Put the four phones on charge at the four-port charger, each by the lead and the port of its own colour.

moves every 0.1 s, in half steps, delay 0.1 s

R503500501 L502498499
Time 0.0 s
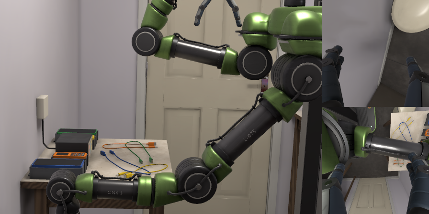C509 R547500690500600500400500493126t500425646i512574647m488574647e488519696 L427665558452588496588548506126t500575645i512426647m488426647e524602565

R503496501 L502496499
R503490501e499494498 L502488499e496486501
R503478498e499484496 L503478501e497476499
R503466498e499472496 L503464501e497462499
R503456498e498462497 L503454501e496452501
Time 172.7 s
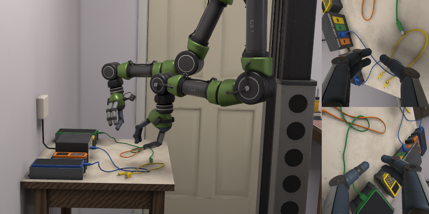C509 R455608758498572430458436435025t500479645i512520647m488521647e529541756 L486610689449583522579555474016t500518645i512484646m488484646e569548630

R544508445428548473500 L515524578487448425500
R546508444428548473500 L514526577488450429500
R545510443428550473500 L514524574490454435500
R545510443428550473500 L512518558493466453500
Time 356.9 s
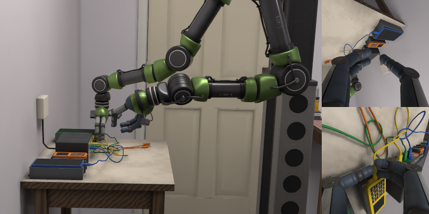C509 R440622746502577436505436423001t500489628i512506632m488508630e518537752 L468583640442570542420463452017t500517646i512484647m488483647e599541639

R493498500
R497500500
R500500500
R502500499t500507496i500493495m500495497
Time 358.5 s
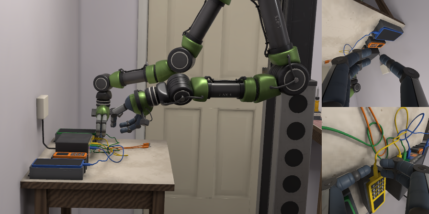C509 R441620749502577436506436423016t500483630i512516631m488517631e521539752 L468583640442570542420463452017t500517646i512484647m488483647e599541639

R526452516
R523460511
hold
hold
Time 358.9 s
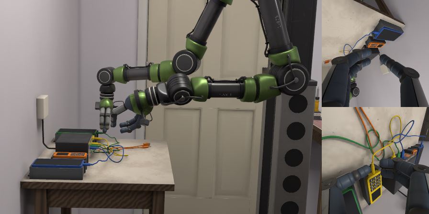C509 R444613752501577436506436423016t500483630i512516631m488517631e526541752 L468583640442570542420463452017t500517646i512484647m488483647e599541639

hold
hold
B500496500
B500485500
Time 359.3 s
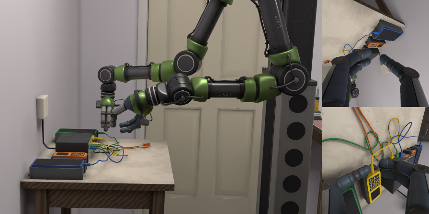C509 R445612752502577436506436423016t500483630i512516631m488517631e527541752 L467583640442570542420463452017t500517646i512484647m488483647e599541639

B500470500
L501496509498500501500 B500458500
L502496516 B500451500
B500451500
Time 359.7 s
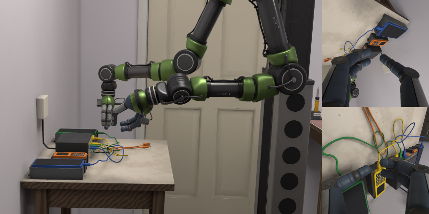C509 R445612761502577437506437423016t500483630i512516631m488517631e527541763 L467584649442569543420463452017t500517646i512484647m488483647e599541649

B500458500
B500470500
B500486500
hold
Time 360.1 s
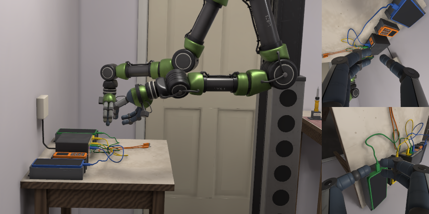C509 R444613783502576436506436424016t500483630i512516631m488517631e526541782 L467583671442570541421462453017t500517646i512484647m488483647e598541668

hold
hold
hold
hold
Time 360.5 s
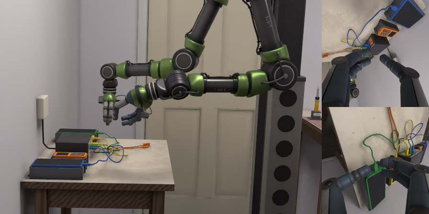C509 R444612780502577437506437423016t500483630i512516631m488517631e526541782 L467584668442569542421462452017t500517646i512484647m488483647e598541668

hold
hold
hold
hold
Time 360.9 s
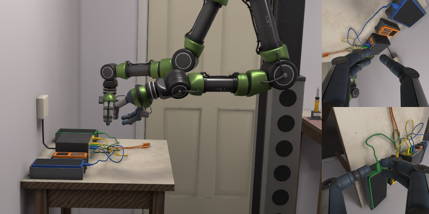C509 R444613782502577436506436423016t500483630i512516631m488517631e526541782 L467583671442570542421462453017t500517646i512484647m488483647e598541668

hold
hold
hold
Rt500499501i500501501m500501501
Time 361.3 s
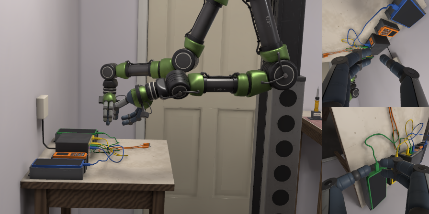C509 R444612781502577436506436423016t500483630i512516631m488517631e526541782 L467583670442569542421462452017t500517646i512484647m488483647e598541668

Rt500489509i500511509m500510509
Rt500468517i500531517m500530517
Rt500455515i500548515m500548515
Rt500455506i500545506m500545506
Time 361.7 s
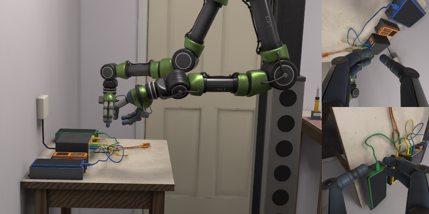C509 R444612781502577436506436423040t500471640i512528641m488528641e526541782 L467583670442570542421462452017t500517646i512484647m488483647e598541668

hold
Rt500485498i500513498m500513498
Rm500505499
hold
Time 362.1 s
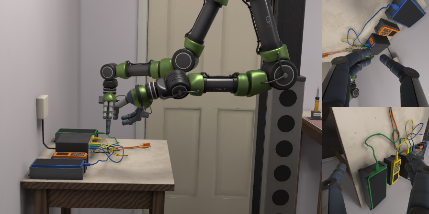C509 R444612781502577436506436423126t500427646i512572647m488572647e526541782 L467583670442570542421462452017t500517646i512484647m488483647e598541668

Lt500502501i500498501m500499501
Lt500513504i500487504m500487504
Lt500533505i500467505m500467505
Lt500544502i500452501m500452501
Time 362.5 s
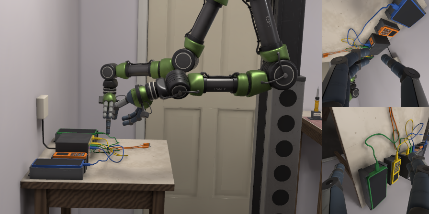C509 R444612781502577436506436423126t500424646i512574647m488574647e526541782 L467583670442570542421462452031t500525648i512476649m488476649e598541668

Lt500541496i500458496m500458496
Lt500529494i500472494m500472494
Lt500515496
hold
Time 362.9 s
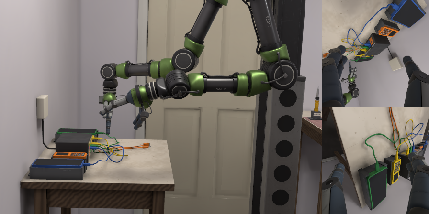C509 R444612781502577436506436423126t500424646i512574647m488574647e526541782 L467583670442570542421462452125t500571646i512430648m488430648e598541668

hold
R507496500500512497500t500507500i500493500m500494500 L502500503504498495500t500493500i500507500m500507500
R514492499498524494500t500513500i500488500m500488500 L502502506507494490500t500488500i500512500m500512500
R526488498499542488500i500489499 L503502510513488481500t500489500i500512500m500512500
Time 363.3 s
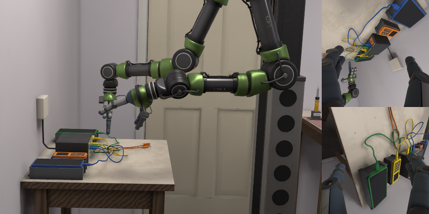C509 R444612781500577436503436423124t500428646i512569647m488570647e526541782 L467583670443570543420464452123t500571646i512431647m488431647e598541668

R532486494498556484500t500510499i500490499m500490499 L502504513518484474500t500490499i500511499m500511499
R536486488499564481500t500510499i500489499m500490499 L501504514522480469500t500490500i500511500m500511500
R535488484499568481500t500511500i500488500m500489500 L501506514522480466500t500489500i500512500m500511500
R533490478497568480500t500512500i500487500m500488500 L501506514522478466500t500489500i500512500m500512500
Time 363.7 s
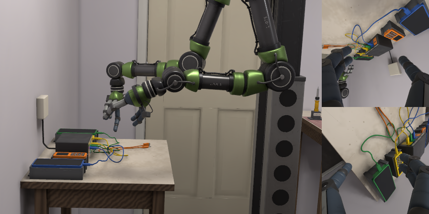C509 R449610780487577438473437428095t500443645i512555646m488556646e533544780 L467584673449573545421482441094t500557646i512446647m488446647e596542666

R530494473497568480500t500512500i500487500m500488500 L501506514522478466500t500489499i500512495m500512495
R528494470496566478500t500512500i500488500m500488500 L501506514522478466500t500489494i500512490m500512491
R525496467498566477500t500512500i500488500m500488500 L502506516522480466500t500488489i500513485m500513485
R522496466498566477500t500512500i500488500m500488500 L500506517522480466500t500487485i500511488m500511488
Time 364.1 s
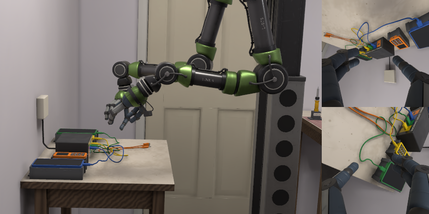C509 R453609776472579445439441446066t500457646i512540646m488542647e541546778 L467586675458576549428505431063t500543643i512462640m488462640e590544664

R521498465498566477500t500512500i500488500m500488500 L500506517522482466500t500489489i500510493m500510493
R520498466500566476500t500512500i500488500m500488500 L500506517522482466500t500489494i500510498m500510498
R520500466498566474500t500512500i500488500m500488500 L502506516522482466500t500490498i500505500m500506500
R518500464498566474500t500512500i500488500m500488500 L502506516522480466500t500494499i500505500m500505500
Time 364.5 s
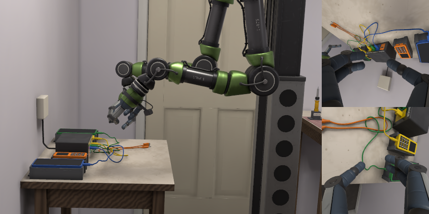C509 R457609770465583457416452475038t500472646i512526646m488528647e546547776 L467587679468577556440528426036t500528630i512475631m488475631e583546663

R518500464498566474500t500511500i500490500m500488500 L502506516522480466500t500495500i500504500m500504500
R518500464500566473500t500510497i500493498m500492498 L502506516522480466500t500495497i500505498m500505498
R518498464499566471500t500503500i500498500m500497500 L502508516522480466500t500497500i500502500m500502500
R516498464500566470500t500508497i500494498m500494498 L502506516522480466500t500495498i500504499m500504499
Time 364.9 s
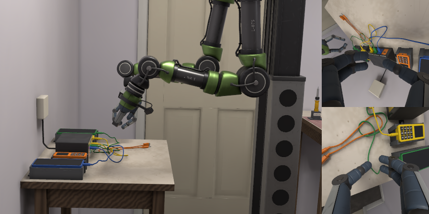C509 R459609764464589472407466511013t500485644i512515646m488515646e549547774 L467588681475574562457549424024t500521628i512480630m488480630e575547663

R516500464500566470500t500517492i500486495m500486495 L502508516522480466500t500501501i500499501m500500501
R516500464500566470500t500502500i500498500m500498500 L502506516522482466500t500501501i500499501
R516500464500564470500t500506497i500495498m500494498 L502508516522482469500
R516500464502564469500t500489505i500507503m500507503 L502508516522482466500m500499500
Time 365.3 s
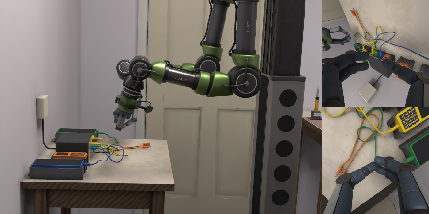C509 R462610758472595485413482547000t500494642i512508644m488508644e549547774 L467590685482570570477566428023t500521629i512480631m488481631e568548663

R514502465502564469500 L502508516522480466500
R515504467504564468500 L502508516522480466500
R515506467504564468500 L502508516521480467500
R515512467502560469500 L502508516522480466500
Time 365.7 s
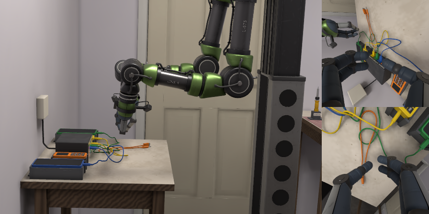C509 R464610753486599495435495576011t500485645i512513646m488513646e547547773 L467591687486563577499577436024t500521629i512480631m488480631e562548663

R514518468503554473500 L502506516524480468500
R511522477501536482500 L503508518524480468500
R508520487 L503508518524480468500
R506514495500506497500 L503508518522482466500
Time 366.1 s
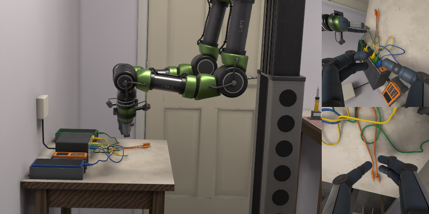C509 R466613748500600498458501591012t500485645i512513646m488514646e545547772 L467593691488554583521583449024t500521629i512480631m488480631e557548662

L502508516522482466500
R503502500 L502506516521482467500
L505508516521480467500
L505508516522480466500
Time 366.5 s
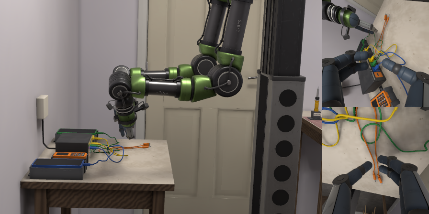C509 R467615747501600499460502592012t500485645i512513646m488514646e545547772 L467594694488545588543582463024t500521629i512480631m488480631e552547661

L505508516522480466500
L503508518524480468500
L503508518524480468500
L503508518524480468500
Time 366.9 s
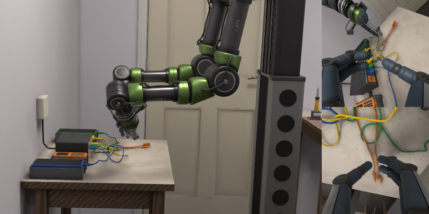C509 R467615747501600499460501591012t500485645i512513646m488514646e545547772 L468595697485536592562576481024t500521629i512480631m488480631e550547661

L504510519522482469500
L504510522513488478500
L504508522
L503504515502498496500
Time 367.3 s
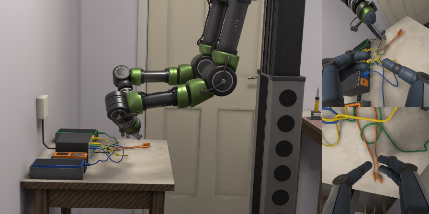C509 R467615747501600499460501591012t500485645i512513646m488514646e545547772 L468597700482528594575566495024t500521629i512480631m488480631e548547660

L503502508
hold
hold
hold
R496508501
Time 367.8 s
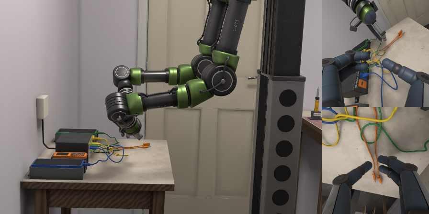C509 R467615747501600499460501591012t500485645i512513646m488514646e545547772 L468598701481528594576565496024t500521629i512480631m488480631e547547661

R490520500
R483538500
R478548501
R481548501
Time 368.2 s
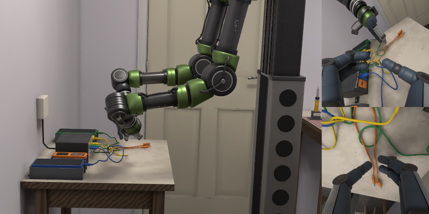C509 R465619747501600499460502591012t500485645i512513646m488514646e542546772 L468598701481528594576565496024t500521629i512480631m488480631e547547661

R491540501
R502528503
R514518505
R520510507
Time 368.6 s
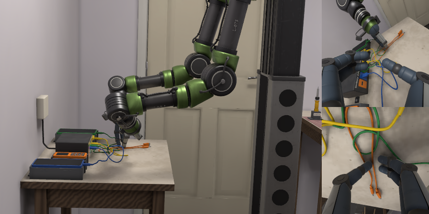C509 R463626748501600499460502591012t500485645i512513646m488514646e538545771 L468598701482528594576565496024t500521629i512480631m488480631e547547661

R527504510
R531502512
R534500512
R537500513
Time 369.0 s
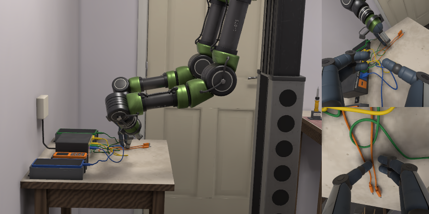C509 R467627749500600499460501591012t500485645i512513646m488514646e542546772 L468598701482528594576565496024t500521629i512480631m488480631e547547661

R538498514
R539498513
R537498513
R533500511
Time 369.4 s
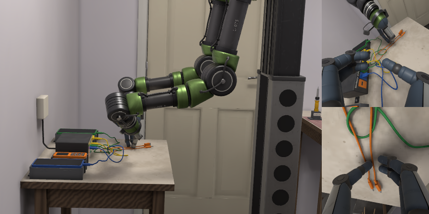C509 R473627752500600499460502591012t500485645i512513646m488514646e548547773 L468598701482528594576565496024t500521629i512480631m488480631e547547661

R524500510
hold
hold
hold
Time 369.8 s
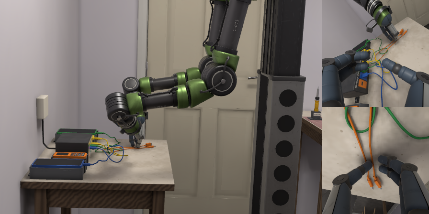C509 R477627753500600499460502591012t500485645i512513646m488514646e553548773 L468598701482528594576565496024t500521629i512480631m488480631e547547661

hold
R504498502
R505496504
R510496507
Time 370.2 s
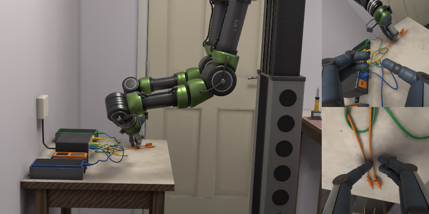C509 R477627753501600499460502591012t500485645i512513646m488514646e553548773 L468598701482528594576565496024t500521629i512480631m488480631e547547661

R513498508
R511500509
R508502507
R504504505
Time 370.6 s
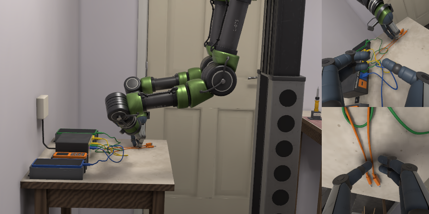C509 R479627755501600499460502591012t500485645i512513646m488514646e555548773 L468597701482528594576565496024t500521629i512480631m488480631e547547661

R501504502
hold
Rt500504500i500497500m500496500
Rt500505500i500496500
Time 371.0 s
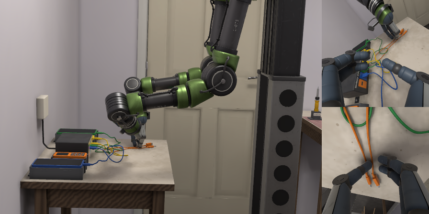C509 R479627755501600498459502591012t500485645i512513646m488514646e555548773 L468598701482528594576565496024t500521629i512480631m488480631e547547661

Rm500496500
Rt500505500i500496500m500496500
Rt500505500i500496500m500496500
Rt500505500i500496500m500496500
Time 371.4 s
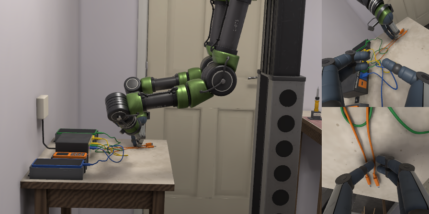C509 R479627755501600498459502591002t500490645i512509646m488509646e554548773 L468598701482528594576565496024t500521629i512480631m488480631e547547661

Rt500505500i500496500m500495500
Rt500505500i500496500m500495500
R501504502t500506500i500495500m500494500
Rt500506499i500495500m500494499
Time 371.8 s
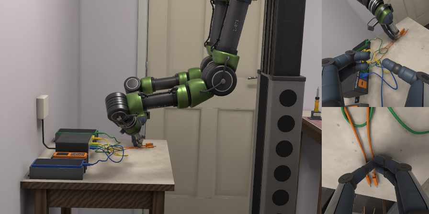C509 R479627755501600498459502591000t500493647i512506647m488506648e554548773 L468597701482528594576565496024t500521629i512480631m488480631e547547661

Rt500505498i500498499m500496498
Rt500509496i500495498m500493497
hold
R502500503i500495498
